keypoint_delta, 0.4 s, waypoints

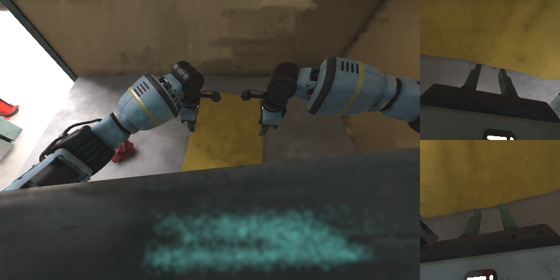R 190 491 335, 1 100 1, 12 -1 99, 40. L -66 508 363, -2 100 -1, -12 -1 -99, 40. Base. Camera 1380, 0 87 50, 100 0 0

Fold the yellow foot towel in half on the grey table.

R503564496500499500500500500 L504548497506501503506499503 B500500500
